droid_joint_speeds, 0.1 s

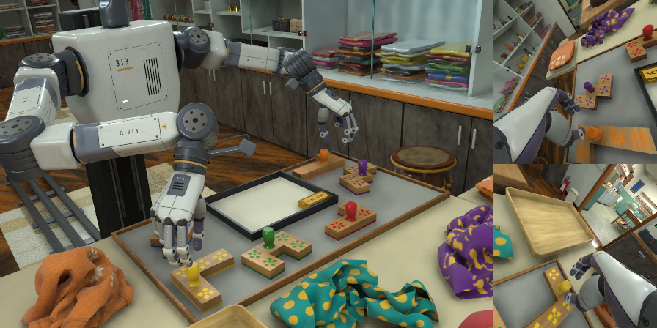R joints 77 33 -77 84 43 -108 108, 639 -251 95, 0 0 -100, 41 -91 0, 32, tips 15 23 124, 23 70 125, 6 70 125, -10 40 66, -21 39 60. L joints 42 68 -43 122 44 -83 64, 511 342 97, 0 0 -100, -95 -32 0, 33, tips 15 -23 124, 24 -70 125, 6 -71 125, -10 -40 66, -21 -39 60. Torso joints 634. Base. Camera 1236 -640 546, -69 62 -39, 69 72 -7

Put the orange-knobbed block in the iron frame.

[0.00, 0.00, 0.00, 0.00, 0.00, 0.00, 0.00, 0.66, 0.000, 0.000, 0.000, 0.000, 0.000, 0.000, 0.000, 0.000, 0.000, 0.000, 0.000, 0.000, 0.000, 0.000, 0.000, 0.03, -0.18, -0.04, 0.19, -0.24, -0.57, 0.60, 0.66, 0.000, 0.000, 0.000, 0.000, 0.000, 0.000, 0.000, 0.000, 0.000, 0.000, 0.000, 0.000, 0.000, 0.000, 0.000, 0.000, 0.000, 0.000, 0.00]
